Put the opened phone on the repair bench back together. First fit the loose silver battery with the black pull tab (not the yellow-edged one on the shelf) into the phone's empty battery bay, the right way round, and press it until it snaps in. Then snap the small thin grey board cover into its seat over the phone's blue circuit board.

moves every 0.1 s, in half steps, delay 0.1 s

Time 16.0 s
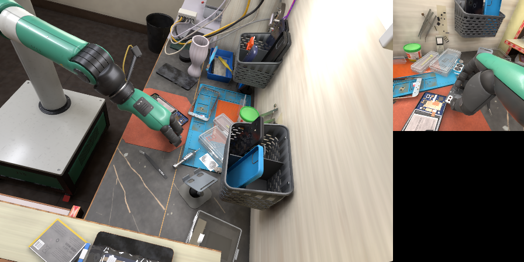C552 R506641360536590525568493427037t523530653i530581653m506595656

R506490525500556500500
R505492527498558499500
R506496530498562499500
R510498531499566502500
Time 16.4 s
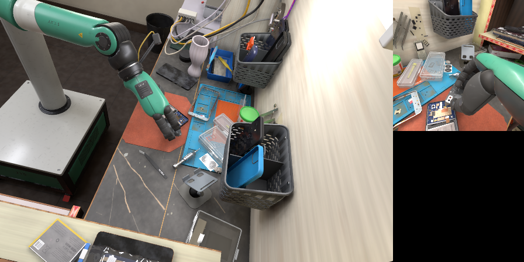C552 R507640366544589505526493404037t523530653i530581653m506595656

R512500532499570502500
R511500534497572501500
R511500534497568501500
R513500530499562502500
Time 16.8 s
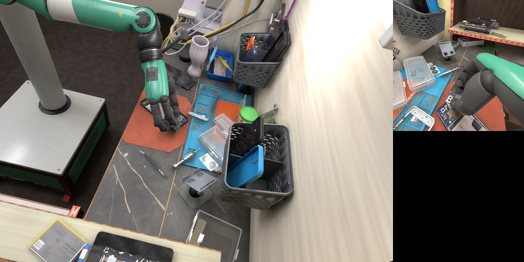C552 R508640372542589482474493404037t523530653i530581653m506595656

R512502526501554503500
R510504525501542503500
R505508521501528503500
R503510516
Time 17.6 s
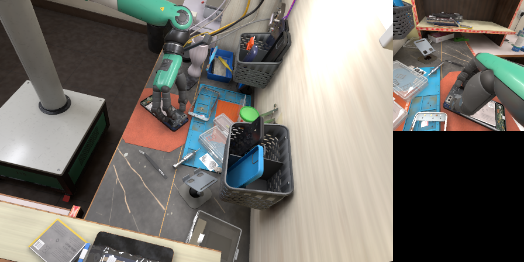C552 R510642378532590469443493418037t523530653i530581653m506595656

hold
R500506500500498500500
R502510501
R502512501500498500500
R502510501
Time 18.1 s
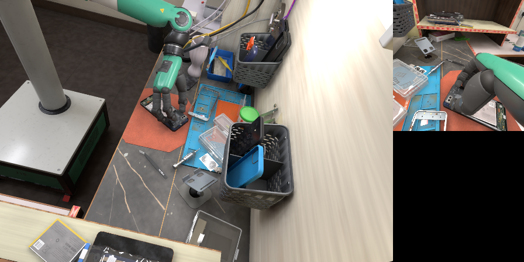C552 R511644378533590470444493418037t523530653i530581653m506595656

R499510502
R500506500
R500504500
hold
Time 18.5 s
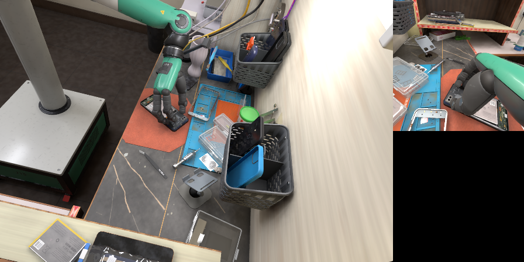C552 R511645378533590470444492417037t523530653i530581653m506595655

hold
R500502500m500492498
R500500500t499505499i500503501m500493498
Rt499498500i500509502m500496499
R500498500t499493500i500512502m500499499
R500492500t499492500
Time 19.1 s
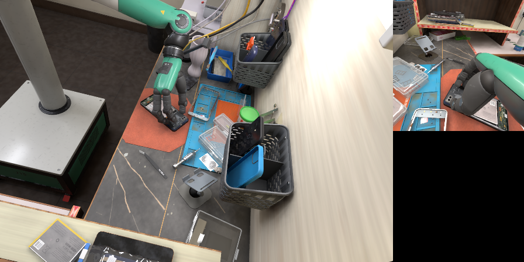C552 R511645378532590470444492417039t523530653i530584654m506594655

R500488500
hold
Rt500499500
hold
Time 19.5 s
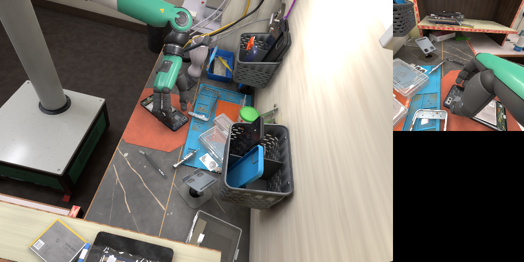C552 R510644378533590470444493417051t521522653i530593655m506594655

hold
R501500496500492500500t500506500i500493500m500494500
R503500492500486500500t500512500i500489500m500489500
R503502491500490500500i500494500m500489500
R505502491t500503500i500494500m500495500
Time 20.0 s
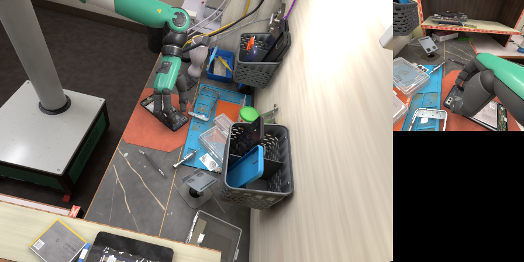C552 R511644377534590472449493414035t522530653i530585655m506586655

R504502495t500502500m500497500
R503504499t500500499i500497499
R500506500t501509498i500493498m500496499
R499508502t500499501i500500499m500499500
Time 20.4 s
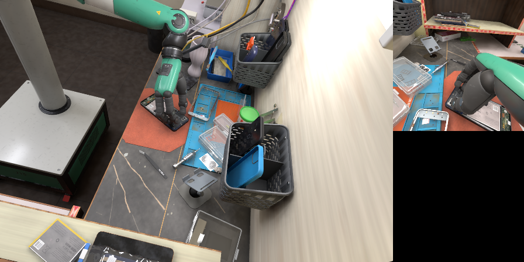C552 R512645376534590472450493414028t522533653i530581654m506582655

R499510502t500504499i500497499m500498499
R499512502t500508498i500495499m500497499
R497516501t500499501i500502501m500501501
R499518502m499502502
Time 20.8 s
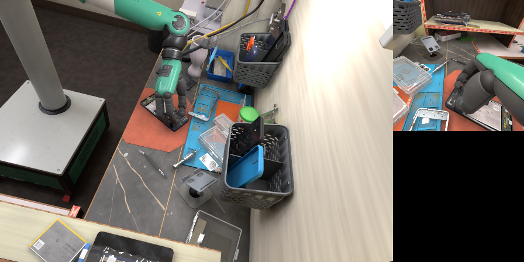C552 R512646376534590472450492414017t522540651i530576653m506580653

hold
Rm499503503
Rt499498500i500501500
Rm499503503
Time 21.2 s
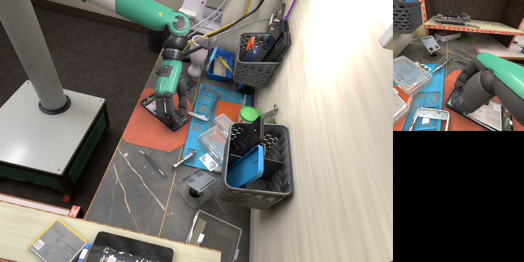C552 R512646376534590471450491414025t522535653i530581654m506581653

R497514501t499495500i500503500m499506503
R497494501t499489500i500508500m499513503
R496472501t499482499i500513500m499520503
R493442502t500486500i500514500m500517501
R485424507t501492500m501508499
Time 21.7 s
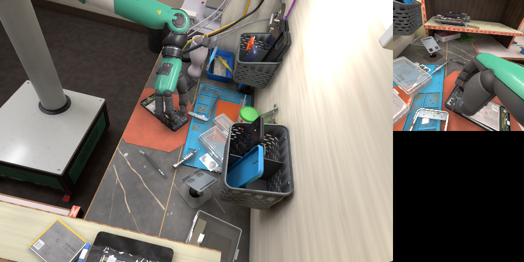C552 R512643377534590472450492414046t521525653i530589654m505593656

R474422512t501498500m501500498
R467426516
R467438516t500501500
R470452513m500499500
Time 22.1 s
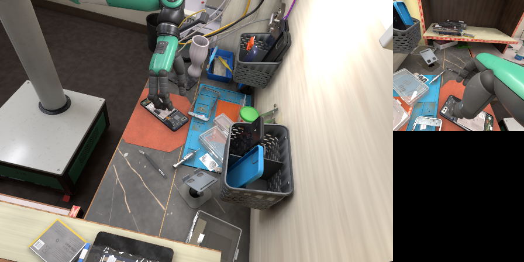C552 R506626379535590473450493414061t521517653i530598654m506599654

R478468507
R487480506
R494490504
hold
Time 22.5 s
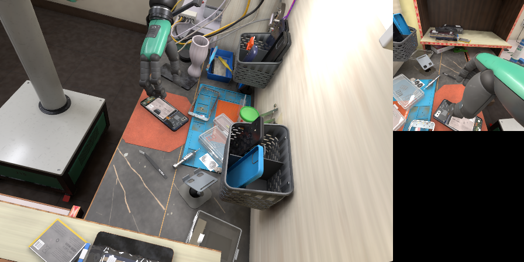C552 R501619381535590473450493414060t521518653i530598654m506598654

hold
hold
R508510496t500506500i500495500m500495500
R515524493t500511500i500489500m500489500
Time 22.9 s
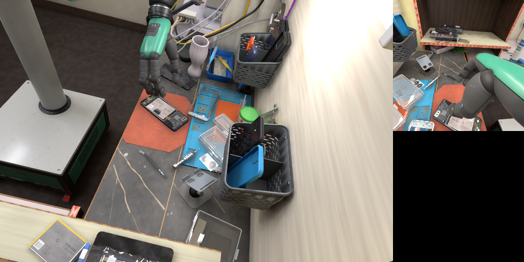C552 R502619381534590472450493414058t521519653i530597654m506597654

R526542488t500512500i500488500m500488500
R533558484500502500500t500510500i500489500m500489500
R537568486500504500500t500502500i500498500m500499500
R532570488t501510498i500493499m500497499
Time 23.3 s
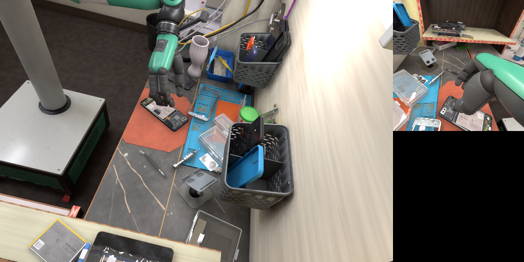C552 R508629378534590472449492414033t522531653i530585655m506585654

R520560490501502498500t500501500i500498500m500498500
R511550493t500504499i500496499
R503536497t501512497i500491498m500494499
R500522500t500501500i500499500m500499500
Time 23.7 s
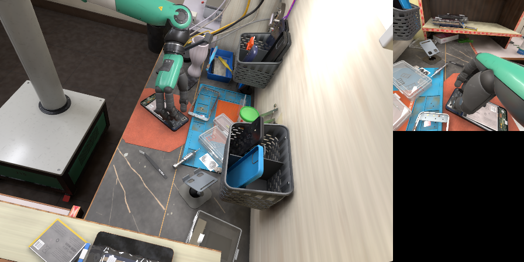C552 R512643377534590471448492415023t522537652i530579653m506582654

R500512500t500506499i500497499m500498499
R502508501t499492502i500506502m500503501
R500508500
R500508500
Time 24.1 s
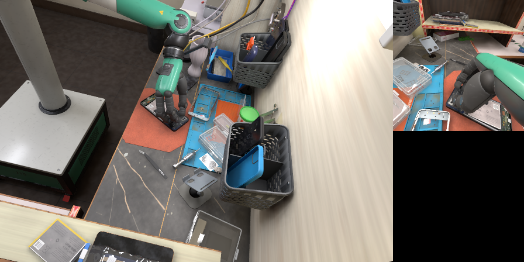C552 R512645377534590471448493415022t522538652i530580654m506582654

R500504500500496500500i500502500
R498504499500490500500
R498504499500488500500
R498502499500490500500
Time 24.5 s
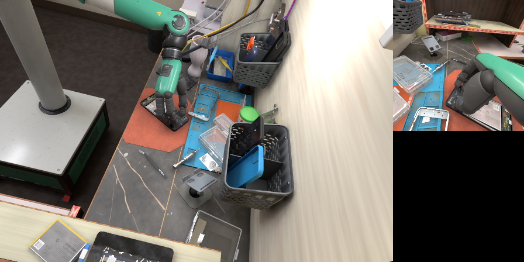C552 R512645377535590473452492413028t521534653i530583655m506582654

R498502499500494500500
Rm499502501
hold
hold
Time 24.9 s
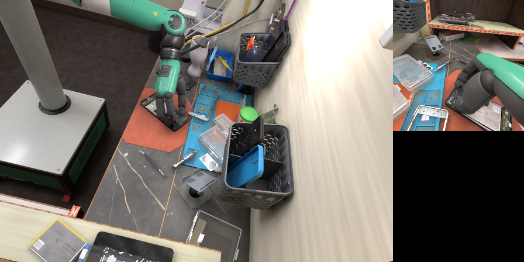C552 R512645377536590474455492411028t521533653i530583655m506582654

R500508500500498500500m500503501
R500512500500496500500
R498514499500496500500m500503502
R498516499501496498500
